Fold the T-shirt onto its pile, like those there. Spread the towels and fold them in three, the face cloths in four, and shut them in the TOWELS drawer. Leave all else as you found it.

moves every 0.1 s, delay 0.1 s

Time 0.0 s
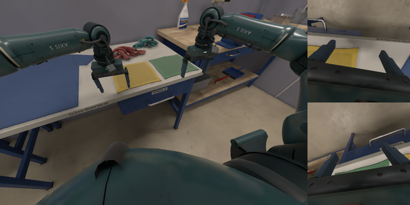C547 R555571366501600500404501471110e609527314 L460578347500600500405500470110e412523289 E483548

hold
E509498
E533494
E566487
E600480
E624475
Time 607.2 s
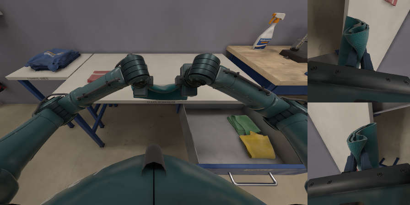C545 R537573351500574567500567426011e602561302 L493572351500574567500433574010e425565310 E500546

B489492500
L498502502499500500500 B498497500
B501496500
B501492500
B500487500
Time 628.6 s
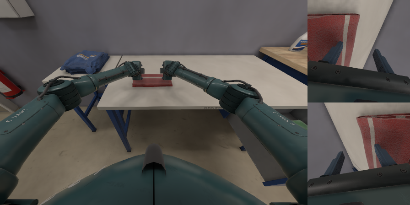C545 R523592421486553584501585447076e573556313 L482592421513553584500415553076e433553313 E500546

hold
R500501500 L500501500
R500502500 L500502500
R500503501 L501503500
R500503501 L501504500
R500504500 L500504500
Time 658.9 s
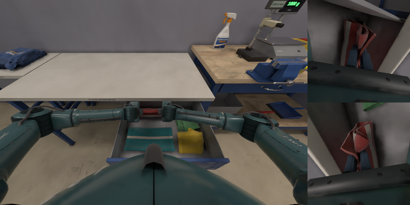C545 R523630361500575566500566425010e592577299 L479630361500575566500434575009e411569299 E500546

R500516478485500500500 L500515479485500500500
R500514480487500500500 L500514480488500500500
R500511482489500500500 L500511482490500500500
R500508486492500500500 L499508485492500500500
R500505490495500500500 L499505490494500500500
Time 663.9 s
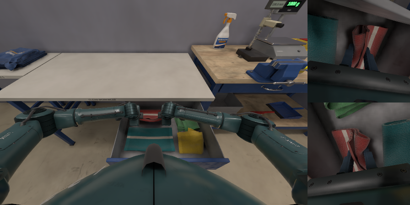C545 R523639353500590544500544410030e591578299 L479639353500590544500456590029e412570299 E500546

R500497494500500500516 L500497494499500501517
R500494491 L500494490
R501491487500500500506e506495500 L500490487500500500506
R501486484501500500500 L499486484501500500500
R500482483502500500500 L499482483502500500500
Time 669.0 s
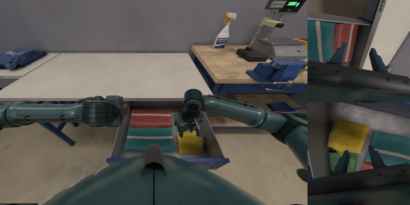C545 R545616314511599495408508461048e609567293 L468593333500575567500433575057e393553292 E500546

R500508494492515498500e497498503
R500509493492515498500
R500511492491515499500
R500514491491515499500
R500520489493513499500
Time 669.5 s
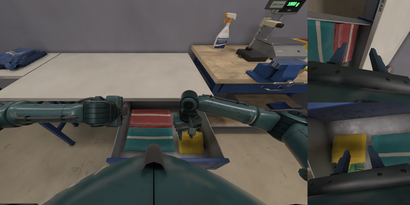C545 R545621311511597477401508487045e608568294 L468593333500575567500433575057e393553292 E500546

R500527486495509500500
R500529488497505500500
R500527491
R499521493
R500516495
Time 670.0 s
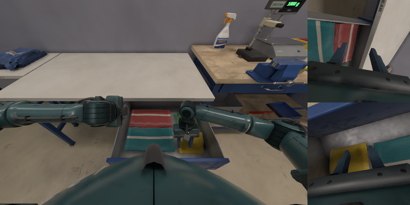C545 R545635305508594467400509501045e608574290 L468593333500575567500433575057e393553292 E500546

R500508498
hold
hold
hold
R500501500
R500503500
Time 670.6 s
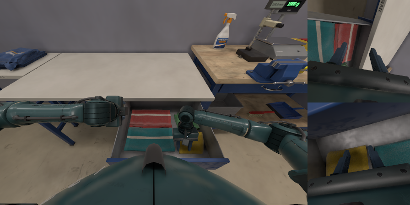C545 R545639303508594467400509501045e607576289 L468593333500575567500433575057e393553292 E500546

R500504500
R500505500
R500506500
R499506500
R499506500
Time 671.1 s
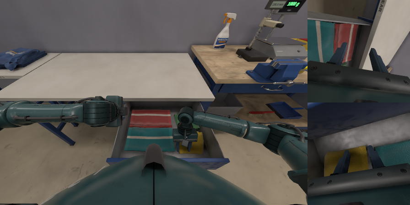C545 R545642303508594467400509501045e607577289 L468593333500575567500433575057e393553292 E500546

R500506499500499501500
R500506499
R500506500500500500500
R499505500
R499505500
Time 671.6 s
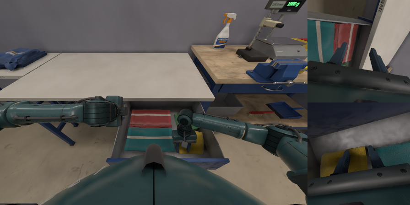C545 R545645303508594467400508500045e606578288 L468593333500575567500433575057e393553292 E500546

R499505500
R500503500
R500502500
hold
hold
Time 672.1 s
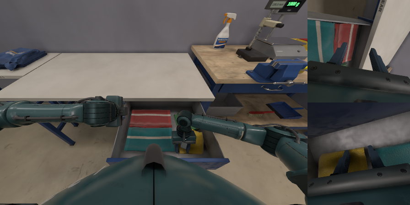C545 R544647303508594467400508500045e606579288 L468593333500575567500433575057e393553292 E500546

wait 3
R500501500
R500502500
R500503500
hold
R500502500
hold
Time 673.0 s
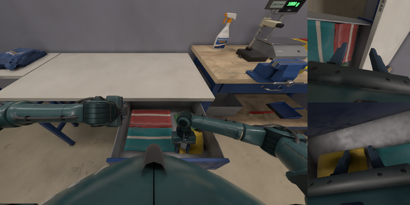C545 R544647303508594467400508500045e606579288 L468593333500575567500433575057e393553292 E500546

R500502499
hold
R500502500500500500493
R501501500
R502501500500500500490
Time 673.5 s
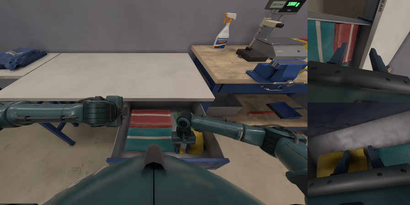C545 R544648303508594467400508500041e605580288 L468593333500575567500433575057e393553292 E500546

R503501500
R503501500500500501490
R503501500500500501490
R502502500500500500495
R503502500
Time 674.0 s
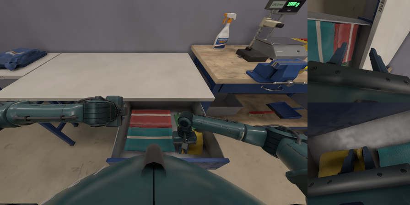C545 R546648303507594468400508500022e606579287 L468593333500575567500433575057e393553292 E500546

R503501499500500500492
R504502499
R504502500500500500493
R504502500500500500493
R504502500500500500495
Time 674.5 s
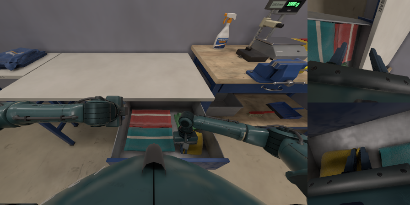C545 R547648303508594468400508500010e607579287 L468593333500575567500433575057e393553292 E500546

R504502500500500500495
R503502499500500500495
R502502499
hold
hold
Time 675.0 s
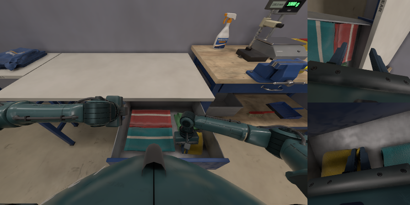C545 R548648303507594468400508499009e608579286 L468593333500575567500433575057e393553292 E500546

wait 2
R503497501
R504492503500501499500
R505485505
R505480506
R506475507
R506473507500499500500
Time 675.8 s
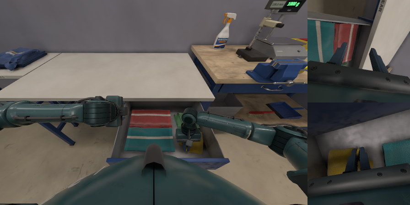C545 R550642305508594468400508500008e610576287 L468593333500575567500433575057e393553292 E500546

R507473508501496502500
R507473508503493504500
R506473507504490505500
R506473507505488506500
R505473508505486506500
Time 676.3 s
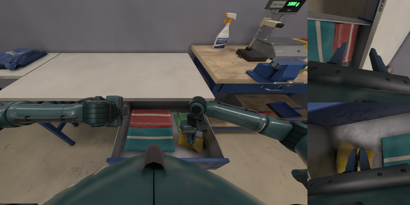C545 R553628309506596472400503491008e615569286 L468593333500575567500433575057e393553292 E500546

R504474508505485505500
R504474508506484503500
R503475507506483502500
R502478507506483502500
R501481507506484502500
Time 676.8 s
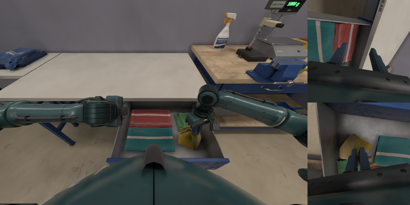C545 R555613313504599484407498464008e619562286 L468593333500575567500433575057e393553292 E500546

R501483506507484502500
R501483506507484502500
R501484505507483502500
R501484505507483503500
R501484506507484503500
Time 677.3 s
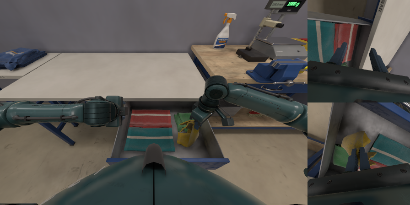C545 R556603317503600497422500437007e621558285 L468593333500575567500433575057e393553292 E500546

R501484506506484502500e506489497
R500483506506483501500
R500482506505483501500
R500481506505483501500
R500480507506483500500
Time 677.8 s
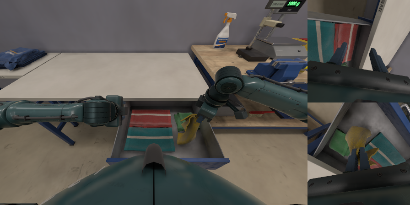C545 R556594320498600508445506417007e624552284 L468593333500575567500433575057e393552292 E500546

R500479507507483499500
R499479507508484499500
R499479507509485499500
R499479507509485499500
R499479507510486499500
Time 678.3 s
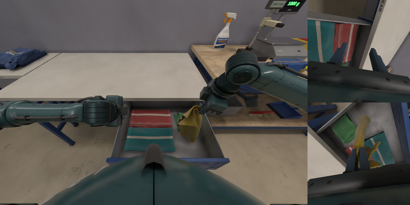C545 R556583324495598521472518406007e625548283 L468593333500575567500433575057e393553292 E500546

R498480507511486500500
R498481506511487500500
R499484505510489500500
R499487505507492500500
R499491504505494500500
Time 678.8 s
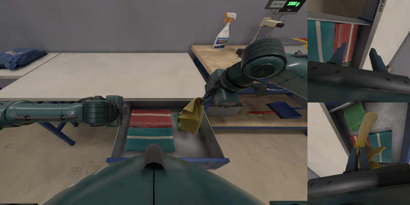C545 R555572327489592536495536407007e628545280 L468593333500575567500433575057e393553292 E500546

R499495502503497500500
hold
hold
hold
hold
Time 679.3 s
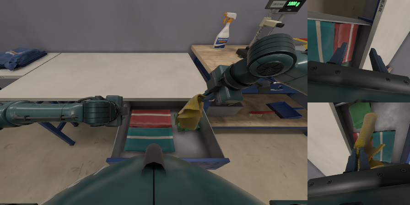C545 R555570328487591540499540409007e628544280 L468593333500575567500433575057e393553292 E500546

hold
hold
hold
hold
hold
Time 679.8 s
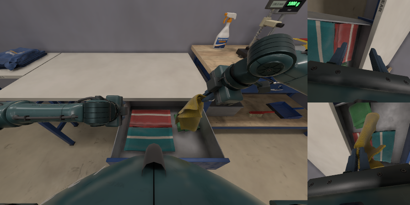C545 R555570328487591540499540409007e628544280 L468593333500575567500433575057e393553292 E500546

hold
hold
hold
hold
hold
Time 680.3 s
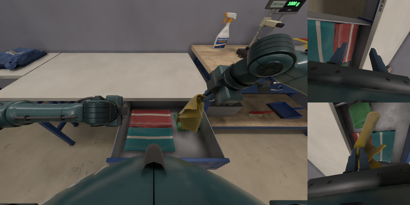C545 R555570328487591540499540408007e628544280 L468593333500575567500433575057e393553292 E500546

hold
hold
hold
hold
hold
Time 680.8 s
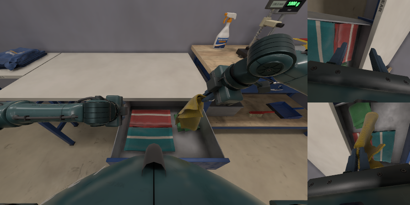C545 R555570328487591540499540408007e628544280 L468593333500575567500433575057e393553292 E500546

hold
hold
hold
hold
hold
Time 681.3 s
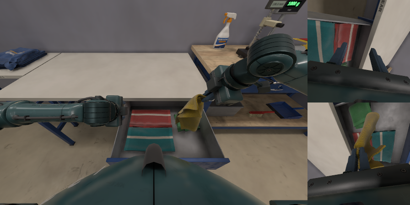C545 R555570328487591540499540408007e628544280 L468593333500575567500433575057e393553292 E500546

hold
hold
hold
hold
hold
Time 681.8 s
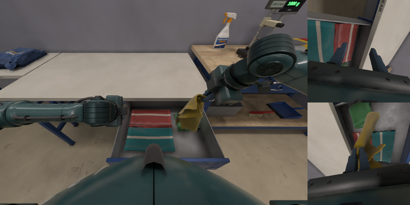C545 R555570328487591540499540408007e628544280 L468593333500575567500433575057e393553292 E500546

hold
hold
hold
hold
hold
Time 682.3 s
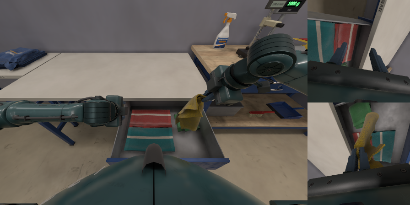C545 R555570328487591540499540408007e628544280 L468593333500575567500433575057e393553292 E500546

R499498503502499500500
R497495507503499500500
R495493511504500500500
R493491514505500500500
R492490517505500500500
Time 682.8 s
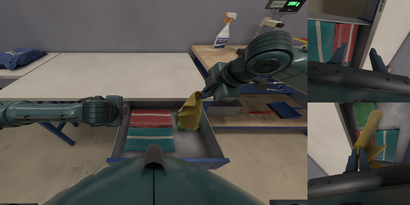C545 R553568331487589544500544410007e627544281 L468593333500575567500433575057e393553292 E500546

R491489519506500499500
R491490520506500499500
R491491521507500499500e490494512
R491492521507500500500e490496511
R490493521506500500500e489499512
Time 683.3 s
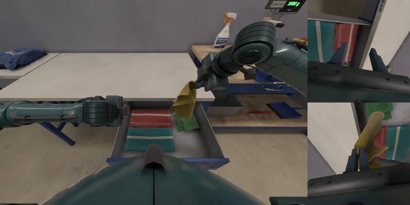C545 R548563342488584553500554416007e622543288 L468593333500575567500433575057e393553292 E500546

R490495522506501500500
R490496522506501499500 L500500500
R489498521506500499500
R488499521505500499500
R489499520505501500500
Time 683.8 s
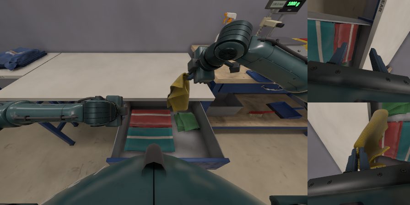C545 R543561354490578561500561421007e616543295 L468593333500575567500433575057e393553292 E500546

R489499520505501500500
R490500521505501499500
R491499522504501499500
R493499523504501500500
R496499523505501500500
